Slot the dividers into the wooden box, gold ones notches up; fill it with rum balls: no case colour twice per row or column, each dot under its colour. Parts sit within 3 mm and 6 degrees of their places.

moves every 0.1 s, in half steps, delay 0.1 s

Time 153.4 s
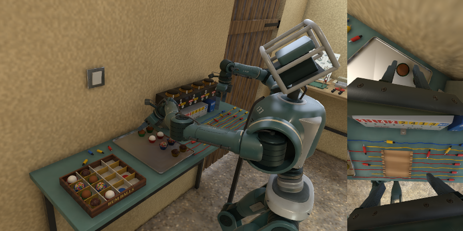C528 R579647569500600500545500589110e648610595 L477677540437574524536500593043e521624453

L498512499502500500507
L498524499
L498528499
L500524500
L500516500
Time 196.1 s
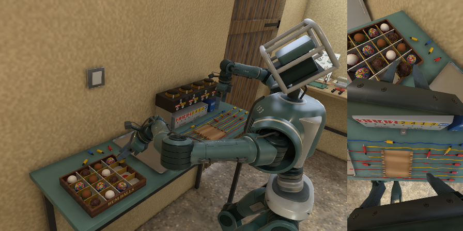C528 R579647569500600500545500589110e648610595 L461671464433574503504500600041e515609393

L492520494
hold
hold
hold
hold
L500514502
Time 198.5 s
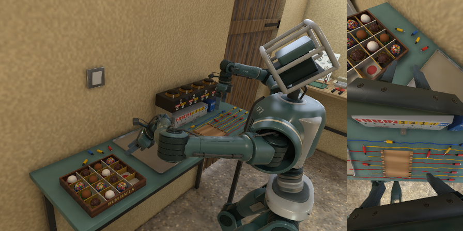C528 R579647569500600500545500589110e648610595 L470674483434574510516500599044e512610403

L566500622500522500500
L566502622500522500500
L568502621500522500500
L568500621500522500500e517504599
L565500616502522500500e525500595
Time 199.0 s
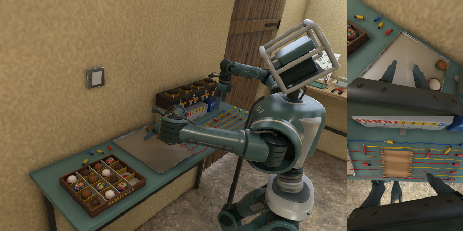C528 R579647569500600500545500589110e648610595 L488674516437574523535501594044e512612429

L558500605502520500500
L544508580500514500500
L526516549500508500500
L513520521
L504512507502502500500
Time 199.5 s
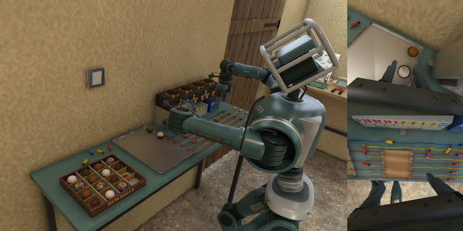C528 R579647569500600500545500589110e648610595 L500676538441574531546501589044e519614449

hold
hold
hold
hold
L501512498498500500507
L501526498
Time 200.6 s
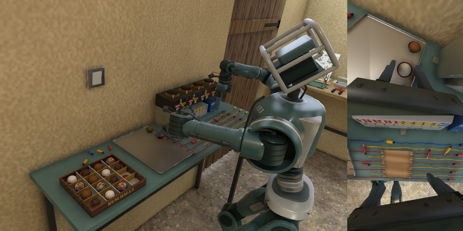C528 R579647569500600500545500589110e648610595 L500683538441574531547501588051e519619451

hold
L500500500500500500497
hold
L500500500500500500496
hold
L500500500500500500497
hold
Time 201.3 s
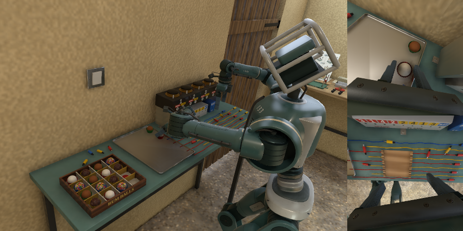C528 R579647569500600500545500589110e648610595 L500684538441574531547501588046e519619451

L500500500500500500497
hold
L500500500500500500497
hold
L500490500
L500474500500500500496
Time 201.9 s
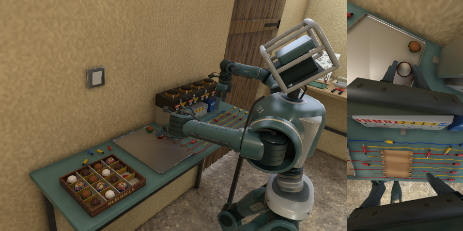C528 R579647569500600500545500589110e648610595 L500683538441574531547501588040e519619451

L497454488500498500509
L489438470500496500500
L475442438500492500500
L463462404500486500500
L454484384500480500500e473476404
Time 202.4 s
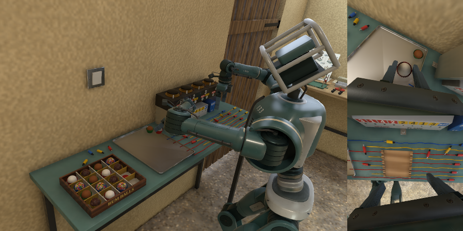C528 R579647569500600500545500589110e648610595 L497671529439574529543500590040e516612444

L450496378500480500500
L452500376500480500500
L452500376500480500500
L452500376500480500500
L452500376498480500500
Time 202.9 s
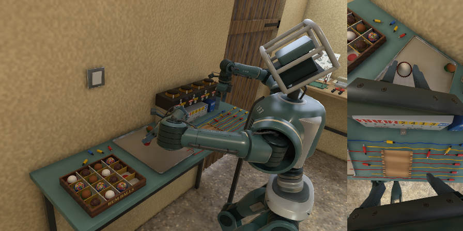C528 R579647569500600500545500589110e648610595 L484669496435574518526499597040e511609416

L452502376498480500500e515494400
L452500378500480500500e522494402
L456502385500480500500e525498414
L461506398500482500500
L471518423500488500500
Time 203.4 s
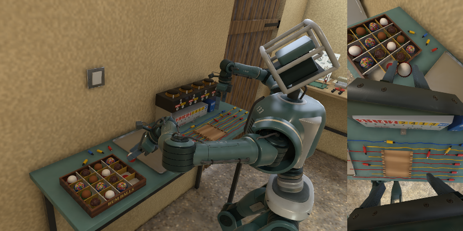C528 R579647569500600500545500589110e648610595 L472670463433574506508500600040e516608390

L483528457500494500500
L491524481
L497512495498498500500
hold
hold
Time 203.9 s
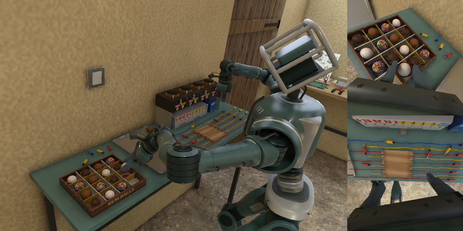C528 R579647569500600500545500589110e648610595 L469675454433574502504500600040e519611383

hold
hold
L500516502
L500532502
L502536500
L500530500
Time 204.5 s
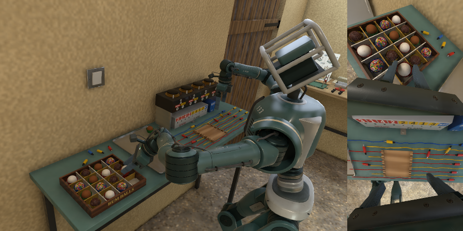C528 R579647569500600500545500589110e648610595 L469679455433574502504500600040e518612384

L500518500
hold
L500500500502500500500
hold
hold
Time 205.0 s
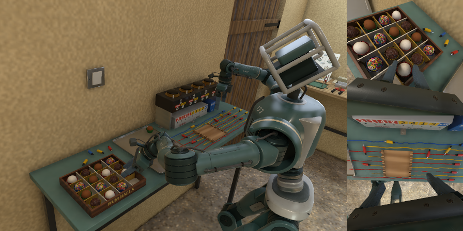C528 R579647569500600500545500589110e648610595 L469682455433574503503500600040e518614384

hold
hold
L500500500500500500510
L500500500500500500503
hold
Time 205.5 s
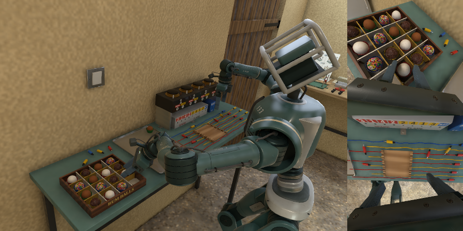C528 R579647569500600500545500589110e648610596 L469682455433574503504499600045e518614384

L500490500
L500472502
L504460524500506500500
L510462559500516500500
L517474597500526500500e479484557
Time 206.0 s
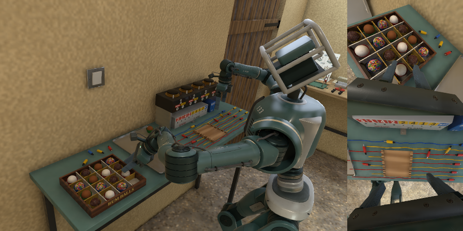C528 R579647569500600500545500589110e648610595 L470676458433574505507499600043e518612384

L521488622500534500500e475488576
L522498637500536500500e476496588
L524500636500536500500e481500593
L525498638500538500500
L526498636500538500500
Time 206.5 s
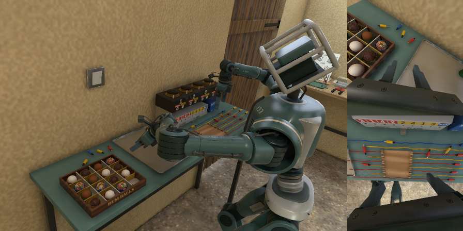C528 R579647569500600500545500589110e648610596 L475674492438575525537500593043e512610404

L526500636500538500500
L526500636502536500500
L526502636502536500500
L526500636500538500500
L526500625500536500500e524506593
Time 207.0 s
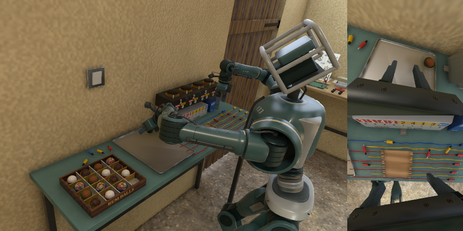C528 R579647569500600500545500589110e648610595 L482674529450575544566500575043e512612429

L523502612502532500500
L516510583502524501500
L508522550500514500500
L503520522500506500500
L501510506
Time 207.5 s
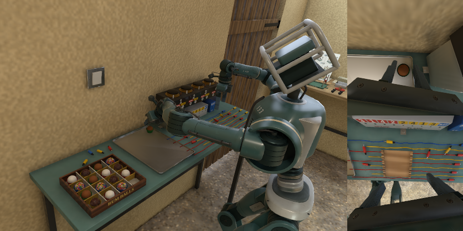C528 R579647569500600500545500589110e648610596 L486676551461575554581500559043e519616449

hold
hold
hold
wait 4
L498512499500500500507
L497524497
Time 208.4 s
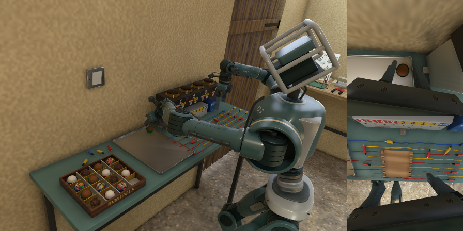C528 R579647569500600500545500589110e648610596 L486677552461574554581500559043e519617450

L499530496
L500526498
L500516500
hold
hold
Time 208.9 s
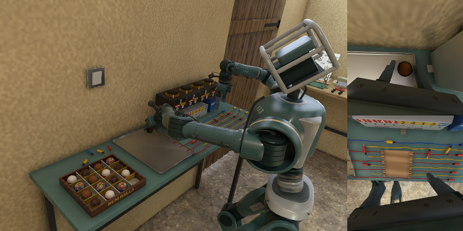C528 R579647569500600500545500589110e648610596 L486683551461574554581500558050e519620450

L500500500
L500500500500500500497
hold
hold
L500500500500500500497
hold
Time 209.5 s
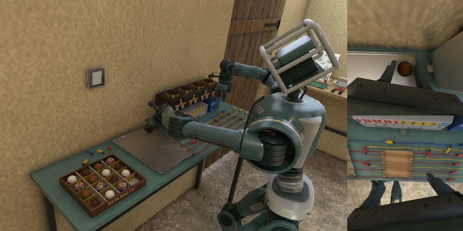C528 R579647569500600500545500589110e648610596 L486683551461574554581500558045e519620450

L500500500500500500497
hold
L500500500500500500497
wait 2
L500498500
L500482500
L499464496
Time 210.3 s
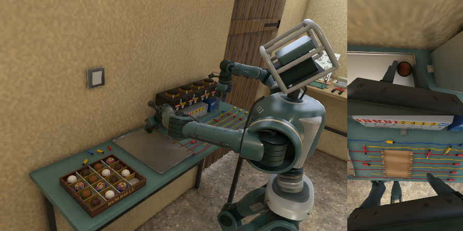C528 R579647569500600500545500589110e648610595 L486683551461574554581500558040e519620450

L496446476500494500500
L497438451500488500500
L492452416500478500500
L489476383500470500500e473466412
L487492367500468500500e478472398
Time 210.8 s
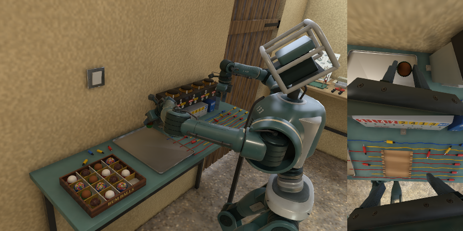C528 R579647569500600500545500589110e648610596 L485671541456574551575500566040e515612440

L488498365500466500500
L488504365500466500500
L488502365500466500500
L490502363498466500500
L490502363498466500500
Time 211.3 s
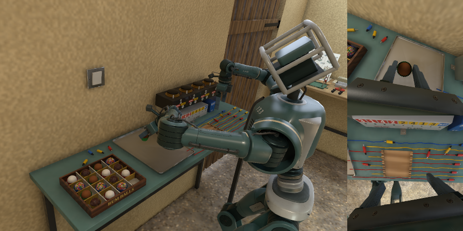C528 R579647569500600500545500589110e648610595 L482670505443574536552499585040e511608413

L488504363498466499500
L488504363500466498500e524498410
L490502363500466500500e530498411
L492502364498466500500
L493508376498468499500
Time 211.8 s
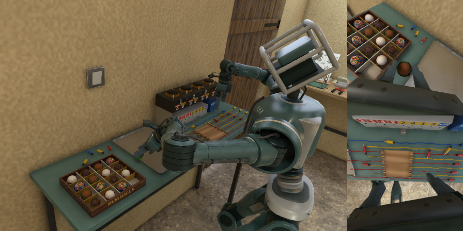C528 R579647569500600500545500589110e648610595 L480669469435574516524499597040e517608387

L494514397500474498500
L494522433500484500500
L496528468498492500500
L498522490498496500500
L500508498
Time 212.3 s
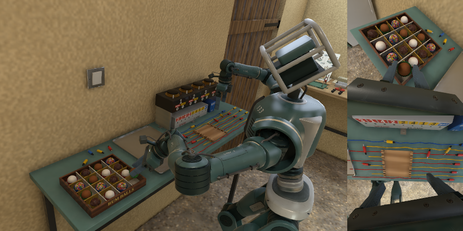C528 R579647569500600500545500589110e648610595 L479674446433574503505500600040e524611373

hold
hold
L500500500
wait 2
L500516500
L500530502
L500534502
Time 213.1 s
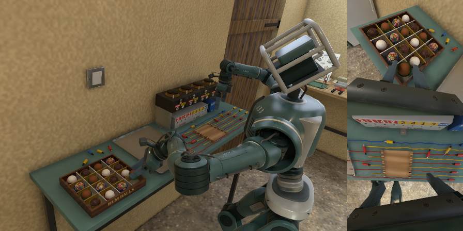C528 R579647569500600500545500589110e648610595 L479676446433574502504500600040e524612373

L500528502
L500518500
L500506500
hold
hold
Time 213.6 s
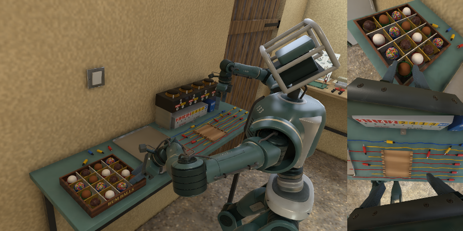C528 R579647569500600500545500589110e648610595 L479682446433574502504500600040e523614375

hold
L500500500500500500503
hold
L500492500
L500480500
L493468489
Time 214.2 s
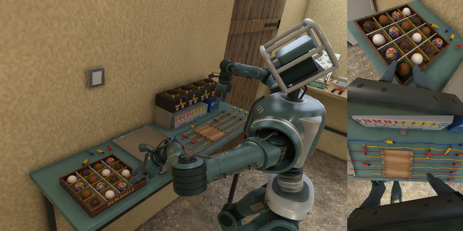C528 R579647569500600500545500589110e648610595 L479681446433574503504500600043e523614375

L479464472
L462472452
L444488431
L441498426
L447500433
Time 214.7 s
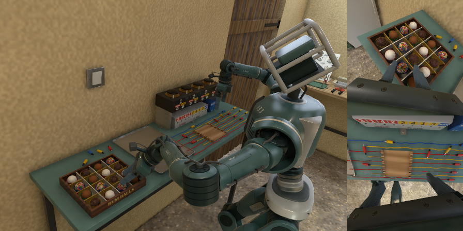C528 R579647569500600500545500589110e648610595 L470675434433574502504500600043e529612366

L459502450
L474508467
L486510483
hold
hold
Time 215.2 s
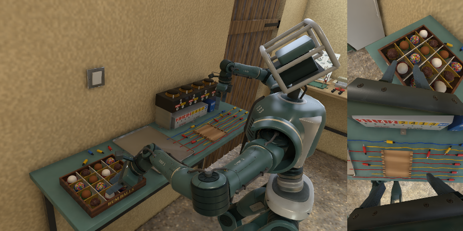C528 R579647569500600500545500589110e648610595 L462676424433574502504500600043e534613361

hold
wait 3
L500500500500500500497
hold
L500500500500500500497
hold
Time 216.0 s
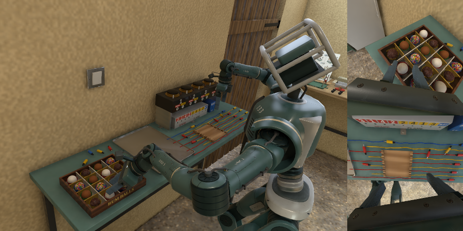C528 R579647569500600500545500589110e648610595 L462676424433574502504500600040e534613361

L500502500500500500497
L500510500
Re502500500 L500518498e495496505
L498520499502498500500
L498516500
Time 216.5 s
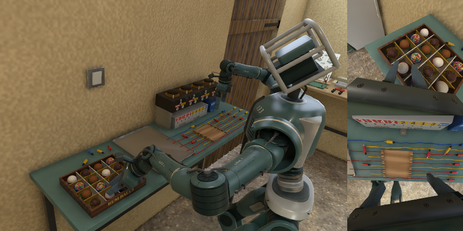C528 R579647569500600500545500589110e648610595 L462678424433574502504500600035e534613361

L500514500
L500508500
L499504502
L497504505
L498502507
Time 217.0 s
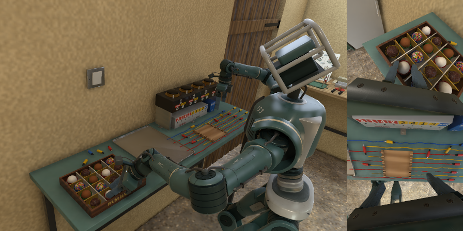C528 R579647569500600500545500589110e648610595 L461681424433574502503499600035e533613362

hold
hold
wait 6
L500500498
hold
L500500498
